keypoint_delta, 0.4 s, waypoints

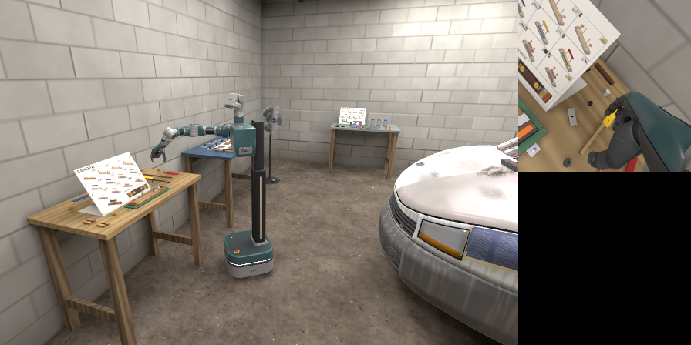R -731 590 1941, 4 100 -4, -100 4 1, 46, tips 15 5 125, 15 89 126, 6 43 74, -10 40 66, -22 39 60. Base. Camera 768, 0 33 94, 100 0 0

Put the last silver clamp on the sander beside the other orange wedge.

R521535507504501523509499459t500500500i500500500m500500499r500500500l500500500 B500500500
